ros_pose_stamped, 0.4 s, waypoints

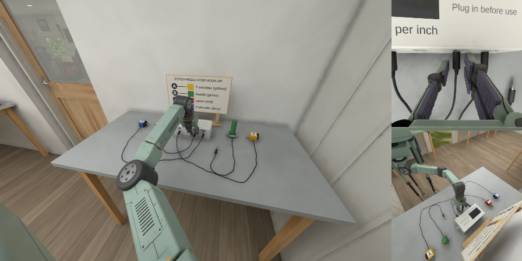R 809 359 59, 38 -3 -93, 27 -95 14, 26. Base. Camera 234 42 516, 74 39 -55, 47 -88 0
pose: {position: {x: 0.8091, y: 0.3592, z: 0.0587}, orientation: {x: 0.970, y: 0.146, z: 0.188, w: 0.041}}
gripper: {position: 0.0260}
base: {forward: 0.0000, left: 0.0000, turn_left: 0.000}

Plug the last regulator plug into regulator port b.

pose: {position: {x: 0.7809, y: 0.3228, z: 0.1002}, orientation: {x: 0.971, y: 0.134, z: 0.194, w: 0.046}}
base: {forward: 0.0001, left: 0.0000, turn_left: 0.000}
